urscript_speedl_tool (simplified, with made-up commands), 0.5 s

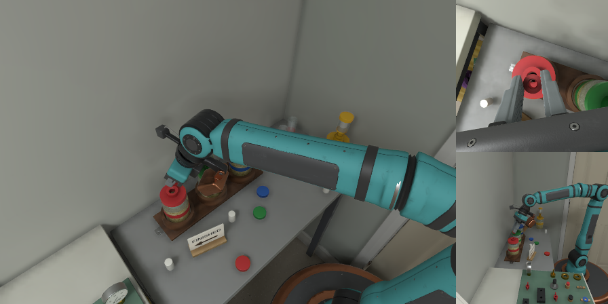R -161 606 468, -46 87 15, 30 0 95, 23. Camera 1595, -1 73 68, 100 2 0

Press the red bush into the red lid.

speedl(in_tool([-0.001, -0.004, 0.014, 0.01, 0.00, -0.01]), a=5)
rq_move(252)
